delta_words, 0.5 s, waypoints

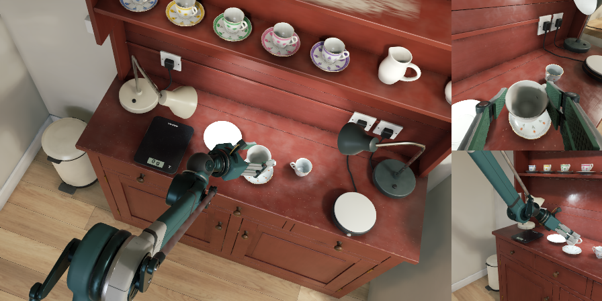R 226 1361 728, 69 57 45, 55 0 -84, 84. Camera 1475, 7 88 48, 100 -8 0

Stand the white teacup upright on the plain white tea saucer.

R left 91 down 1 away 93 ccw 13 close 8
